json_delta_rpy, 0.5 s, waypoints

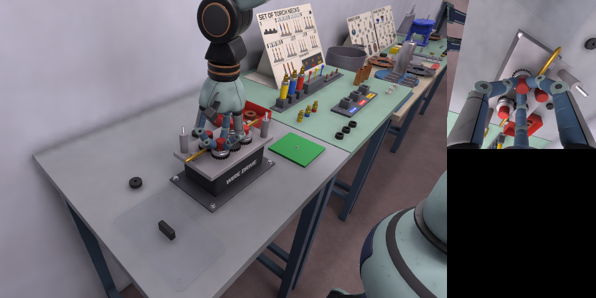R 404 120 125, 1 0 -100, 100 0 1, 16, tips 0 -15 145, 15 9 145, -15 8 144. Base. Camera 68 484 467, 54 -60 -59, -73 -68 3

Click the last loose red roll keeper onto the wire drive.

{"arm": {"position": {"x": 0.4, "y": 0.4, "z": 3.2}, "rotation": {"roll": -0.1, "pitch": 0.1, "yaw": 0.0}, "grip": 0.10, "thumb": {"thumb_x": 0.0, "thumb_y": -1.8, "thumb_z": 0.7}, "index": {"index_x": 1.4, "index_y": -0.4, "index_z": 0.5}, "middle": {"middle_x": -1.5, "middle_y": 0.3, "middle_z": 0.7}}, "base": {"forward": 0.0, "left": 0.1, "turn_left": 0.0}}
